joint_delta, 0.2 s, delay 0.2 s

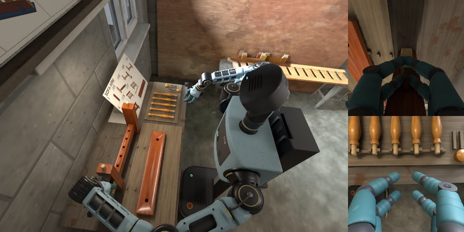R joints 84 139 -109 142 -109 46 -83, 270 -439 881, 45 0 -89, 0 -100 0, 19, tips 18 -18 131, 19 18 131, -19 17 131, -19 -17 131. L joints 84 37 -82 63 -85 87 26, 587 222 934, -2 -21 -98, 100 0 -2, 0, tips 19 3 130, 19 -7 130, -19 -9 130, -19 9 130. Torso joints 679. Base. Camera 313 374 1742, 3 -60 -80, -99 -12 5

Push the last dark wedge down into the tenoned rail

R500500500500500500500500t500500500i500500500m500500500r500499500 L510482478505467507525500t500481489i500529481m500528482r500472482 B500500500
